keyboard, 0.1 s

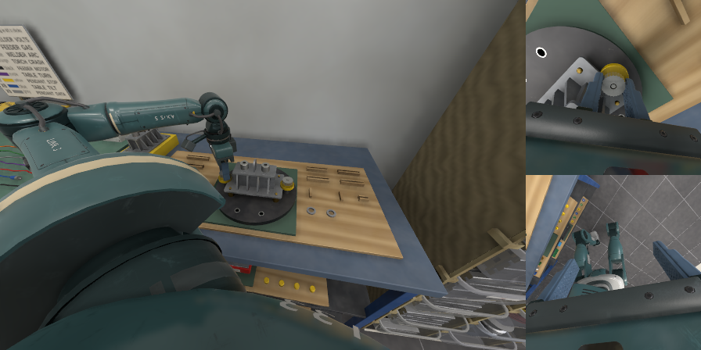R 325 102 -42, 0 100 0, 66 0 -76, 110. L -124 359 439, 0 100 0, -43 0 90, 30. Base. Head 49 40. Camera 445, 0 64 77, 100 0 0

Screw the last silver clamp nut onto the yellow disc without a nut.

L> e13 x9
